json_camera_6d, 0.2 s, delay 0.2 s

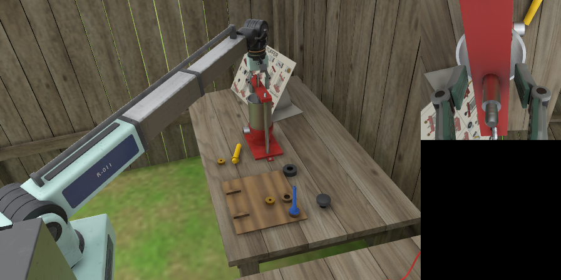R 188 -207 1416, 12 81 58, -98 20 -7, 55. Base. Camera 936, -13 -81 -57
{"arm": {"position": [0.188, -0.207, 1.416], "rotation": [0.167, 0.557, -0.813, -0.978, 0.198, -0.065], "gripper": 0.055}, "base": [0.000, 0.000, 0.000]}

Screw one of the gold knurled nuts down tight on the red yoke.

{"arm": {"position": [0.182, -0.246, 1.386], "rotation": [0.167, 0.558, -0.813, -0.978, 0.198, -0.065], "gripper": 0.055}, "base": [0.000, 0.000, 0.000]}
